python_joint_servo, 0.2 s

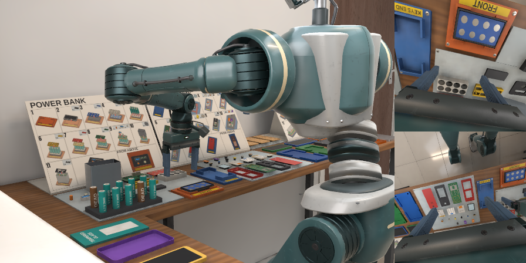R joints 90 43 -76 125 -82 102 -98, 347 -140 217, 0 0 -100, 0 100 0, 110. L joints 85 32 -103 102 78 -74 72, 448 108 43, 7 0 -100, 1 100 0, 97. Torso joints 346. Base. Camera -625 949 402, 75 -64 -17, -65 -76 -2
right.servo_j([1.572, 0.759, -1.324, 2.182, -1.426, 1.773, -1.704])
right.gripper.move(0.110)
left.servo_j([1.479, 0.560, -1.795, 1.781, 1.364, -1.297, 1.257])
left.gripper.move(0.097)
torso.move(0.346)
base.move(0.000, 0.000, 0.000)

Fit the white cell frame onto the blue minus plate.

right.servo_j([1.571, 0.759, -1.324, 2.182, -1.427, 1.772, -1.704])
left.servo_j([1.483, 0.461, -1.786, 1.544, 1.472, -1.305, 1.100])
